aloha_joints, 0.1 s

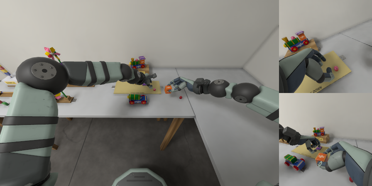R joints 132 68 49 116 18 -10 -14, 512 -160 105, -1 82 -57, 100 2 1, 13, tips 12 22 104, 13 57 105, 6 38 53, -8 36 47. L joints 124 7 51 86 24 1 10, 598 -77 49, 0 -54 -84, -100 0 0, 14, tips 14 -20 91, 14 -58 92, 5 -37 62, -8 -34 56. Torso joints 541. Base. Head 0 47. Camera 133 -2 474, 68 0 -73, 0 -100 0
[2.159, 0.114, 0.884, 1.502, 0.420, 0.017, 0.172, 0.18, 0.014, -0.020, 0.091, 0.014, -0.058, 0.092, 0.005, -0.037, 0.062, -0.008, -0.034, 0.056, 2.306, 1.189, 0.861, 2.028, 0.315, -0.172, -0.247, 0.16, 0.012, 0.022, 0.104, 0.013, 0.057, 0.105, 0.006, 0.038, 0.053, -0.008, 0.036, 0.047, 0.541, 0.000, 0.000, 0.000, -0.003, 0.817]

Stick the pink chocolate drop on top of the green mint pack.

[2.159, 0.114, 0.884, 1.502, 0.420, 0.017, 0.172, 0.18, 0.014, -0.021, 0.090, 0.014, -0.059, 0.091, 0.005, -0.037, 0.062, -0.008, -0.034, 0.056, 2.327, 1.225, 0.854, 2.063, 0.338, -0.170, -0.258, 0.00, 0.014, 0.038, 0.099, 0.015, 0.041, 0.100, 0.006, 0.038, 0.053, -0.008, 0.035, 0.048, 0.541, 0.000, 0.000, 0.000, -0.004, 0.817]
